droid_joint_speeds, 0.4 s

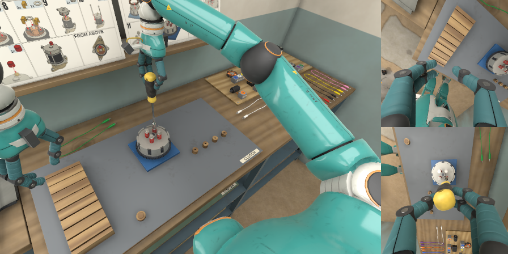R joints 116 38 -67 47 -81 108 -146, 596 -122 321, -5 6 -100, 100 5 -5, 20, tips 0 -20 145, 12 22 146, -12 13 144. L joints 100 64 -53 97 -79 110 -2, 479 209 292, 0 0 -100, 50 -87 0, 30, tips 0 24 145, 12 -23 147, -12 -23 147. Torso joints 455. Base. Camera 130 133 692, 50 -47 -73, -60 -79 9

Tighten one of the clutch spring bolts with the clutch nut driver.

[-0.05, 0.12, 0.00, 0.26, 0.03, -0.11, 1.15, 0.96, 0.000, 0.000, 0.000, 0.000, 0.000, 0.000, 0.000, 0.000, 0.000, 0.00, 0.00, 0.00, 0.00, 0.00, 0.00, 0.00, 0.77, 0.000, 0.000, 0.000, 0.000, 0.000, 0.000, 0.000, 0.000, 0.000, 0.000, 0.000, 0.000, 0.000]
